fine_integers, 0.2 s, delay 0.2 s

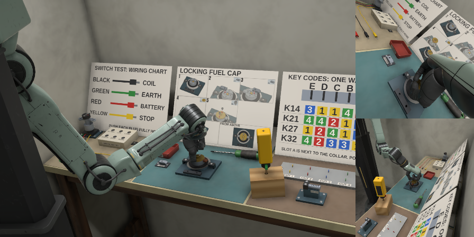R 485 -334 43, -1 4 -100, 99 15 0, 0, tips 22 44 129, 25 66 131, 8 53 85, -13 49 76. Camera -899 -640 949, 86 21 -46, 15 -98 -16
48456,-33420,4319,-20295,-23596,-350,0,2202,4420,12883,2468,6612,13071,818,5263,8514,-1323,4863,7598

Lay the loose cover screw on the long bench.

48459,-33438,5595,-20305,-23602,-354,0,2216,4569,12830,2463,6447,12978,809,5254,8562,-1326,4861,7620
